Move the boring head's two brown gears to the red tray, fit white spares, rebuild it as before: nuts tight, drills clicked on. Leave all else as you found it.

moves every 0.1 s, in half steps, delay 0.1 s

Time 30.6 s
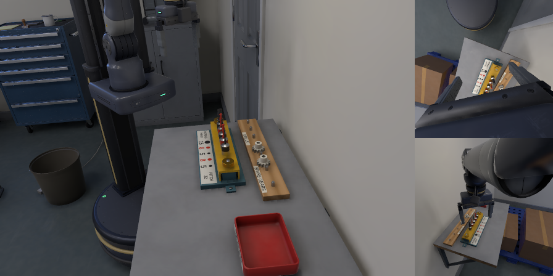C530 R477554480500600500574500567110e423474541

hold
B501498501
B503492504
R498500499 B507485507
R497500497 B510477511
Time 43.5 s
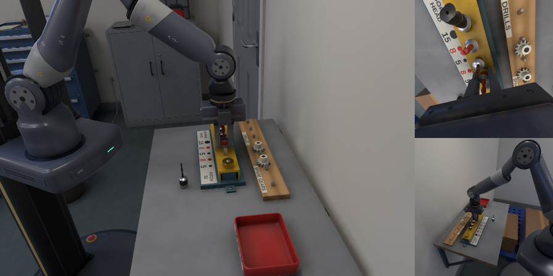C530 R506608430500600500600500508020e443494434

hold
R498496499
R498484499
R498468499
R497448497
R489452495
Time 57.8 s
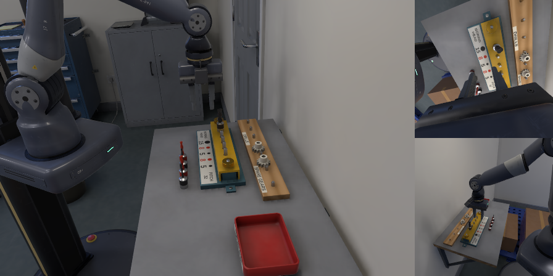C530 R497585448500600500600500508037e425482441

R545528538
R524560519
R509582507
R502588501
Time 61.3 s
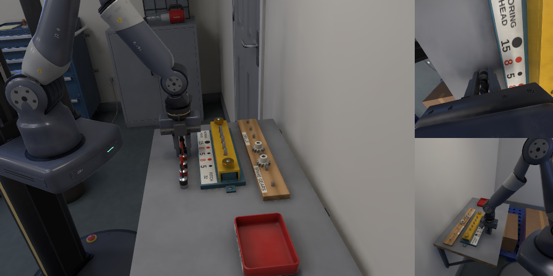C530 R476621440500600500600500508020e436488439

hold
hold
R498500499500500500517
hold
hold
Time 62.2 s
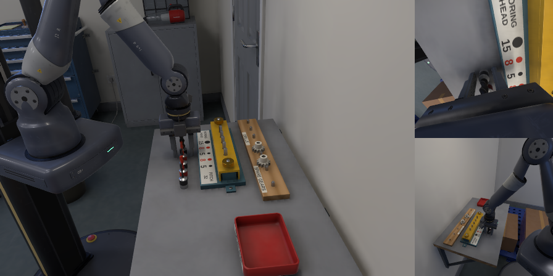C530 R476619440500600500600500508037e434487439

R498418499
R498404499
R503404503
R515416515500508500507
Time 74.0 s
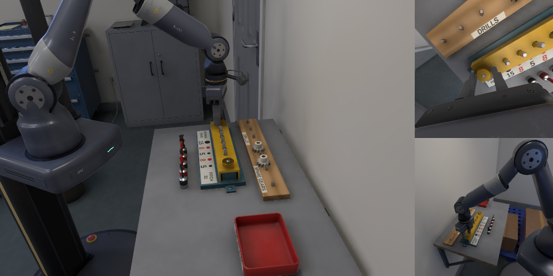C530 R502608467500600500476500403038e441494452

R501498498500602500500
R499498498500610500500
R496498499500612500500
R498498499500610500500
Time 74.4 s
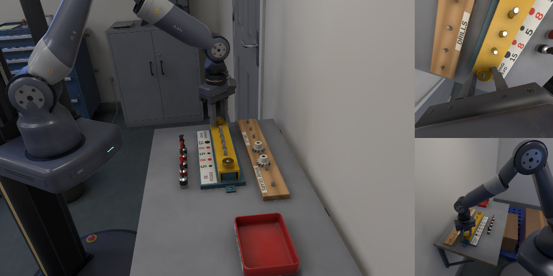C530 R503608467500600500416500446038e441494452

R498498499498610499500
R498500499498610499500
R498500499500610500500
R499498498500610500500
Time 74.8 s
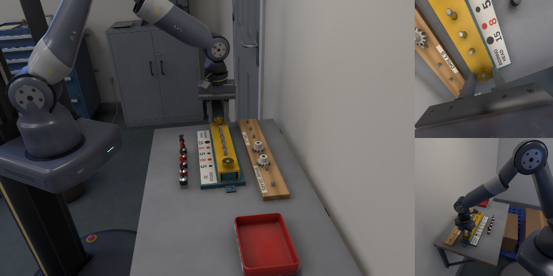C530 R503608467500600500403500526038e441494452

R499498498500612500500
R498498499499610498500
R498498499498610499500
R498498499500608500500
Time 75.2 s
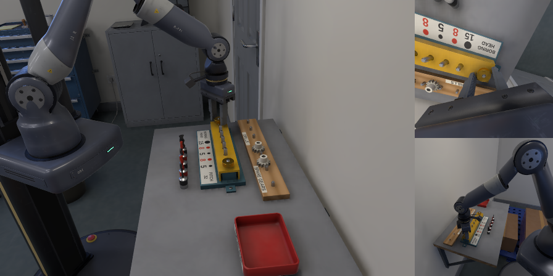C530 R503608467500600500454500589038e441494452

R498500499500612500500
R496500499500612500500
R498498499501612498500
R499498498501610498500
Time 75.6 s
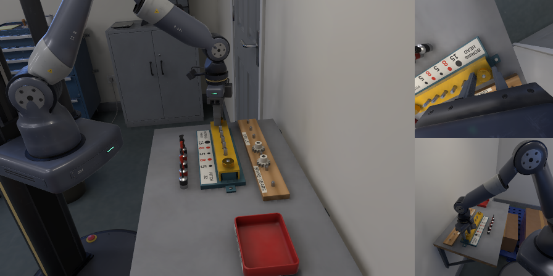C530 R503608467500600500535500594038e441494452

R499498498500612500500
R498498499500612500500
R498498499498612499500
R498498499498612499500
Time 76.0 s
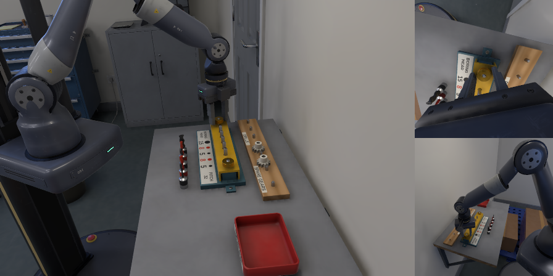C530 R503608467500600500593500537038e441494452

R498498499500610500500
R498498499500610500500
R498500499501606498500
R498500499501592498500
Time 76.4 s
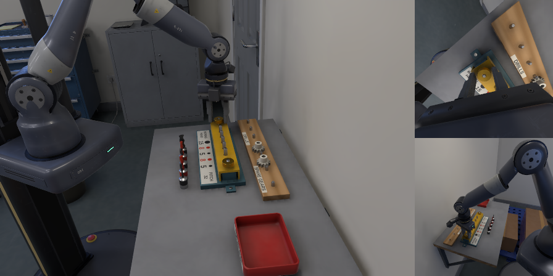C530 R503608467500600500590500456038e441494452

R499498498500572500500
R499498498500542500500
hold
hold
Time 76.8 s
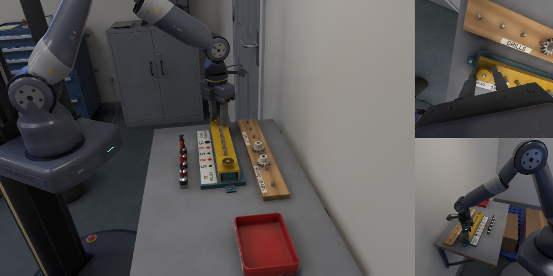C530 R503608467500600500563500422038e441494452

hold
R498498499500472500462
R498498499500440500500
R498498499500416500500
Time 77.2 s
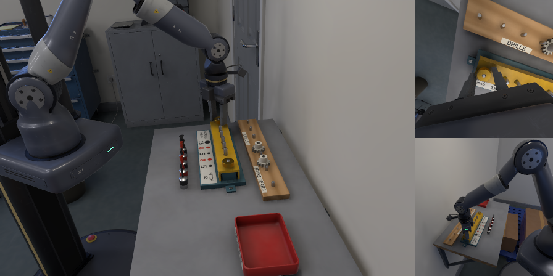C530 R503608467500600500573500432031e441494452

R498498499500398500500
R498498499500392500500
R498498499500388500500
R498498501502388501500
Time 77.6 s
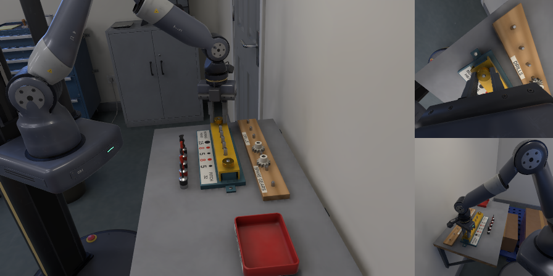C530 R503608467500600500600500501029e441494452

R496498501502388501500
R496498501500388500500
R496498501500390500500
R496498501501388502500
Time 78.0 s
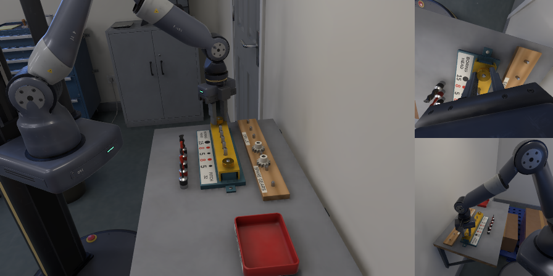C530 R503608467501600500566500575029e441493452

R496498499501390502500
R496498499502390501500
R496498499500388500500
R496498499500390500500
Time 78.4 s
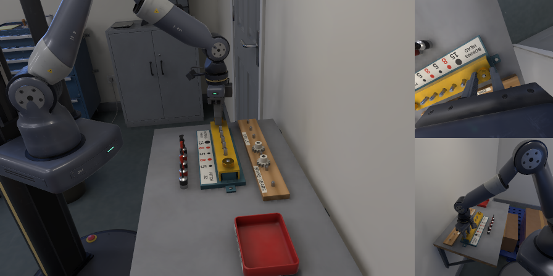C530 R503608467501600500489500599029e441494452

R496498499499390502500
R496498499499390502500
R496498499502390501500
R496498499502388501500
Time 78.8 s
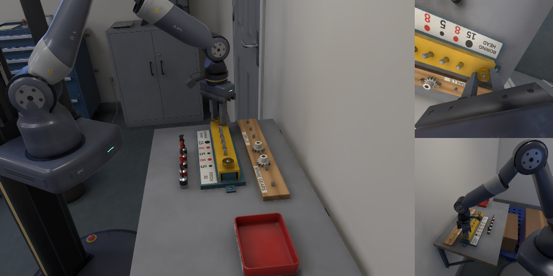C530 R503608467501600500419501559029e441493452

R496498499499390502500
R496498499499388502500
R496498499499388502500
R496498499501388502500
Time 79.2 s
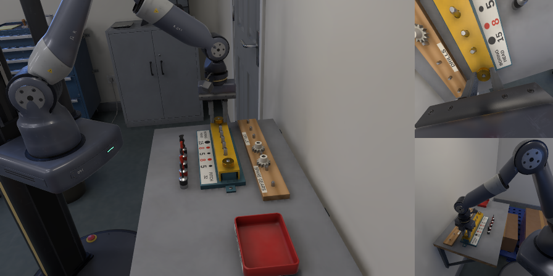C530 R503608467501600500402501480029e441493452

R496498499501390502500
R496498499500390500500
R498498499500392500500
R498498499499408502500
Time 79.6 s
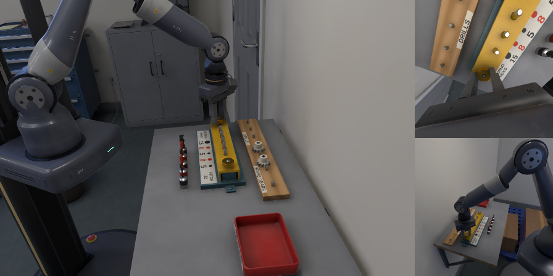C530 R503608467501600500449500414029e441493452

R498498499500434500510
R498498499500488500509
R498498499500542500500
R499498498500582500500
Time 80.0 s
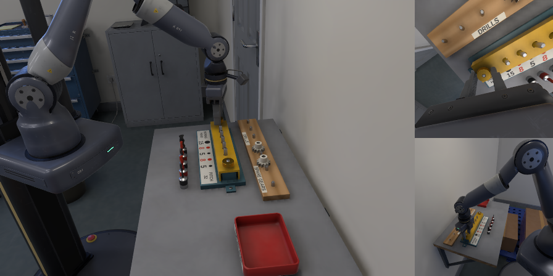C530 R503608467500600500476500403038e441493452

R499498498500602500500
R499498498500608500500
R498498499498610499500
R498498499498610499500
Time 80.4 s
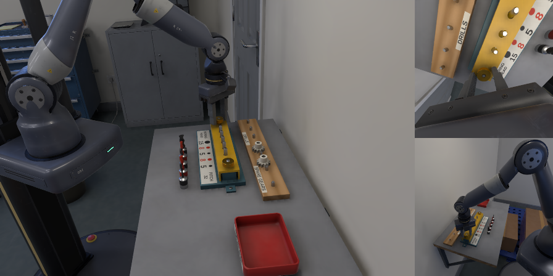C530 R503608467500600500416500445038e441493452

R498500499500612500500
R497500497500612500500
R496498499500612500500
R498498499500610500500
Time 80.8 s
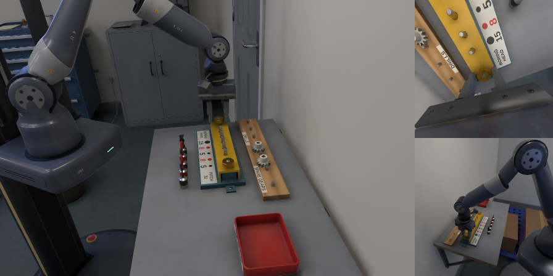C530 R503608467500600500403500526038e441493452

R498498499500610500500
R498498499500610500500
R498498499498612499500
R499498498498610499500
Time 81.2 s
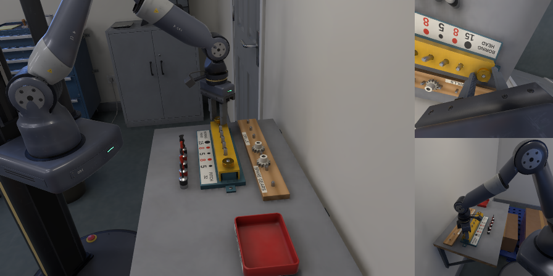C530 R503608467500600500454500589038e441494452

R498500499501610498500
R498500499501610498500
R498498499500610500500
R499498498500612500500
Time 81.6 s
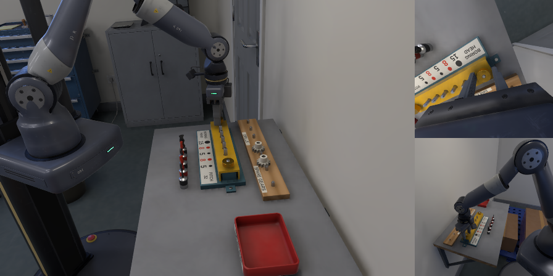C530 R503608467500600500535500594038e441494452

R499498498500610500500
R498498499500610500500
R498498499500612500500
R498498499498610499500
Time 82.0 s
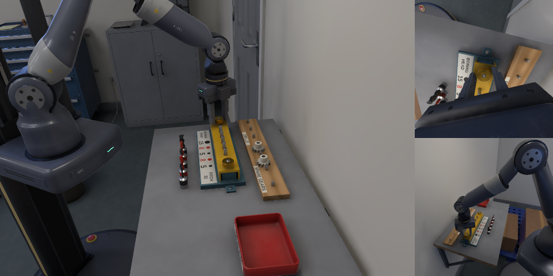C530 R503608467500600500593500537038e441494452

R498498499498610499500
R498500499501612498500
R499500498501610498500
R499498498500592500500
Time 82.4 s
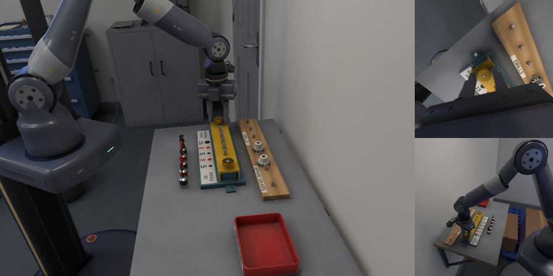C530 R503608467500600500590500456038e441493452

R498498499500570500500
R498498499500540500500
hold
R498498499500502500500
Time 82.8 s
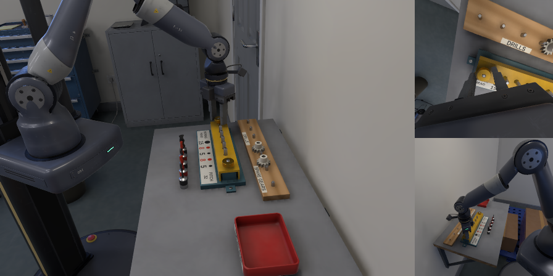C530 R503608467500600500563500423038e441494452

hold
hold
R498498499500472500462
R498498499500442500500
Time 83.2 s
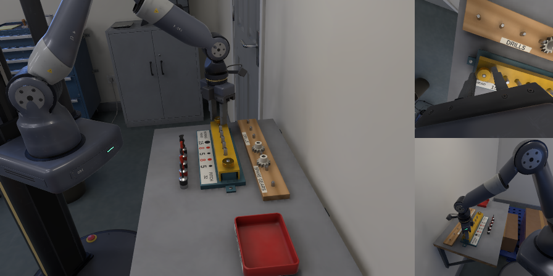C530 R503608467500600500565500424038e441494452

R498500499500416500500
R498500499500398500500
R496500499502390501500
R496500499502390501500
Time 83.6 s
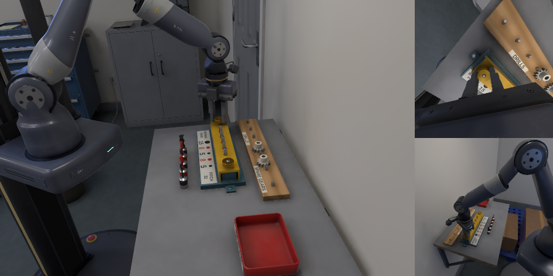C530 R503608467500600500598500480027e441493452

R496500499500388500500
R496500499502388501500
R496500499502388501500
R496500499500388500500
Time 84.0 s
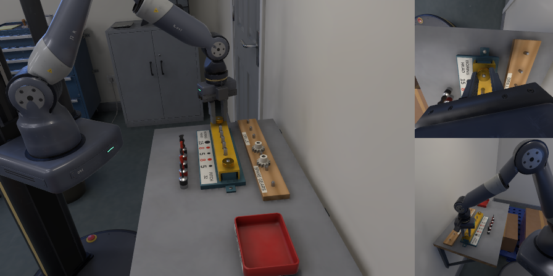C530 R503608467501600500580500560027e441493452

R496500499499390502500
R496500499501388502500
R496500499501390502500
R496500499499388502500
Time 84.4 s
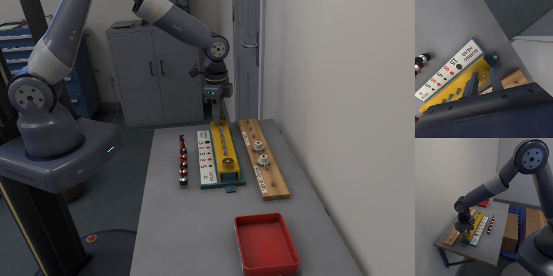C530 R503608467501600500510500600027e441493452

R496500499499390502500
R496500499499388502500
R496498499499390502500
R496498499499390502500
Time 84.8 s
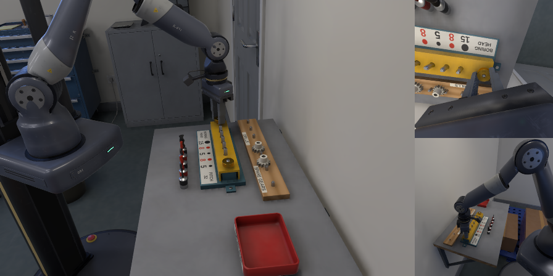C530 R503608467501600500433501575027e441493452

R496498499499388502500
R496498499499386502500
R496498499499388502500
R496498499499390502500
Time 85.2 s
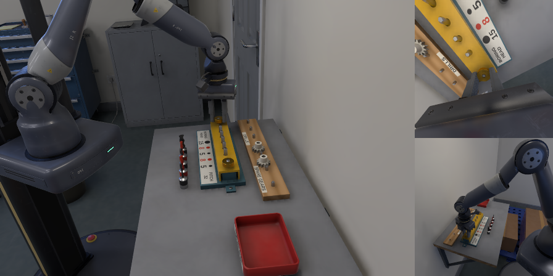C530 R503608467501600500400501500027e441493452

R496498499499390502500
R496498499499390502500
R496498499499388502500
R496498499499392502500
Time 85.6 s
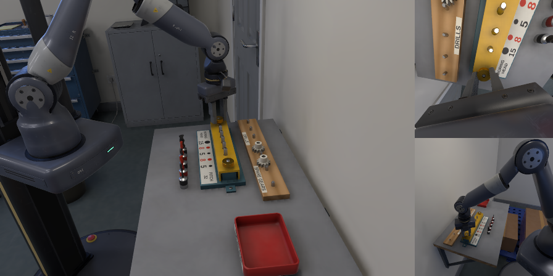C530 R503608467501600500432501427027e441493452

R496498499499406502500
R496498499499434502511
R496500499499486502500
R496500499499542502500
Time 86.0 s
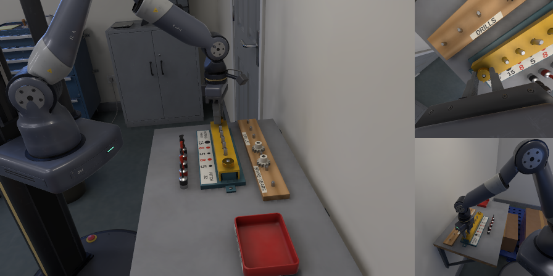C530 R503608467500600500484500401032e441493452

R498498499500580500500
R499496498498602499500
R499498498498608499500
R500498500500610500500
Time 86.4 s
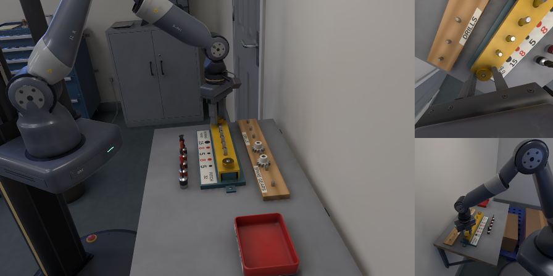C530 R503607467500600500429500430038e441493452

R498498499500610500500
R498498499500612500500
R498500499500610500500
R499500498498610499500
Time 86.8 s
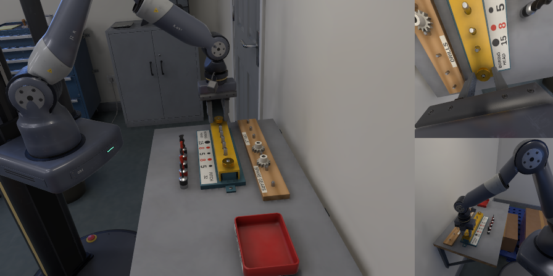C530 R503608467500600500400500505038e441493452

R499498498498612499500
R498498499500610500500
R498498499501612498500
R498498499501612498500
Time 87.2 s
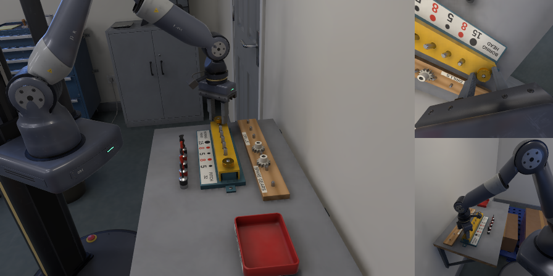C530 R503608467500600500436500577038e441493452

R498498499500612500500
R498498499500612500500
R498500499500610500500
R498498499500610500500
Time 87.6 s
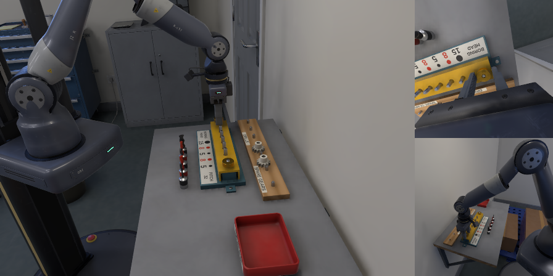C530 R503608467500600500515500599038e441493452

R499498498500612500500
R499498498500610500500
R498498499498610499500
R498498499498610499500
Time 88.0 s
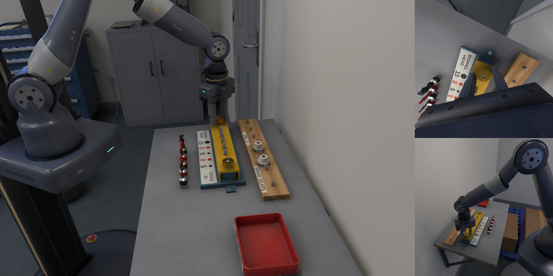C530 R503608467500600500583500556038e441493452

R498500499501612498500
R497500497501612498500
R496498499500612500500
R498498499500608500500
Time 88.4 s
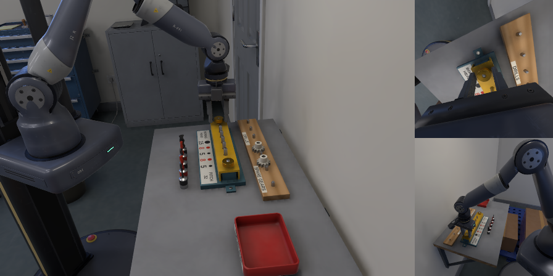C530 R502608467500600500597500476038e441493452

R500498500500594500500
R498498499500572500500
R498498499500538500500
R499498498500512500500
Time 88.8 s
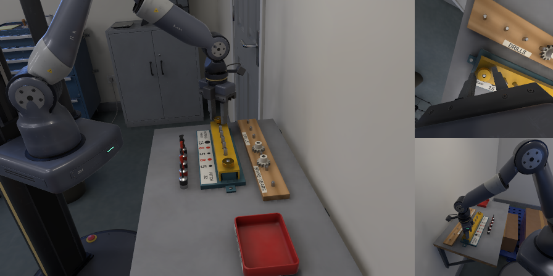C530 R503608467500600500565500424038e441493452

hold
hold
R498500499500472500462
R498498499500440500500
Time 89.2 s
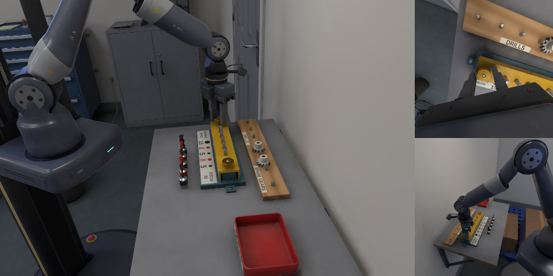C530 R503608467500600500565500424038e441493452

R498498499500412500500
R498496499501394498500
R498496499501384498500
R498496499500382500500
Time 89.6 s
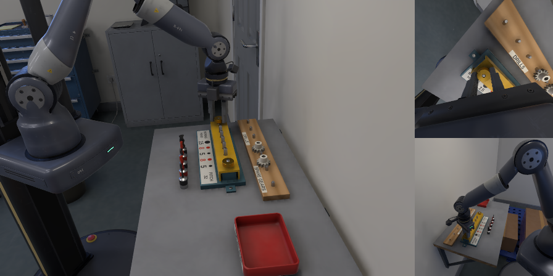C530 R503608467500600500599500483028e441493452

R496496499502384501500
R496496499502384501500
R496496499500384500500
R496496499500384500500
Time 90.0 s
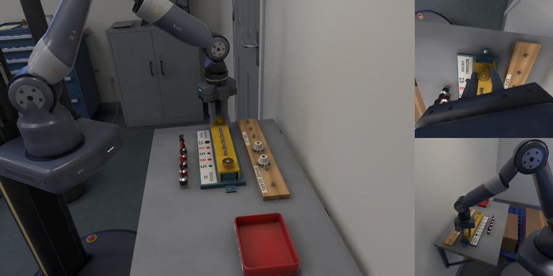C530 R503608467500600500576500565028e441493452

R496494499499384502500
R496494499499384502500
R496494499502384501500
R496494499500386500500
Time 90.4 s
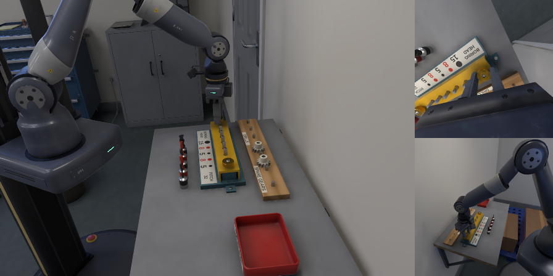C530 R503608467500600500499500600028e441493452

R496494499500384500500
R496494499499382502500
R496494499499384502500
R496492499500384500500
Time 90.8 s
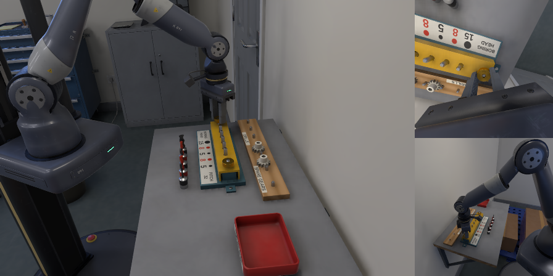C530 R503607467500600500423500564028e441493452

R496492499502384501500
R496492499499384502500
R496492499500384500500
R498494499500388500500
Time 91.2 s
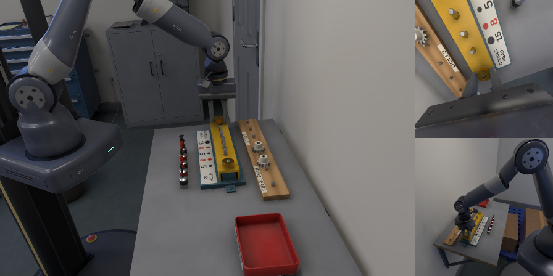C530 R503607467500600500402500482028e440493452

R498498499500404500500
R498498499500426500500
R499498498500458500500
R499500498500484500500
